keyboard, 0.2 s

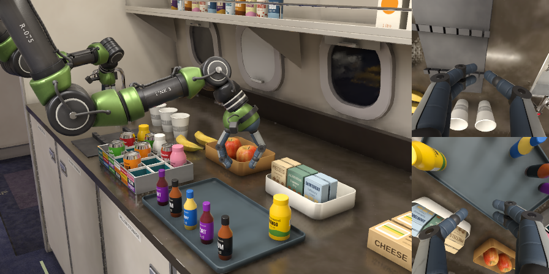R 82 432 1060, -1 100 0, -97 -1 22, 43, tips 0 -31 146, 12 29 146, -12 29 146. L -388 452 1712, 0 100 0, -52 0 85, 12, tips 0 15 145, 12 -14 147, -12 -14 146. Base. Camera 579, 0 32 95, 100 1 0

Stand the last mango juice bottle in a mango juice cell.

R> d28 s38 x1
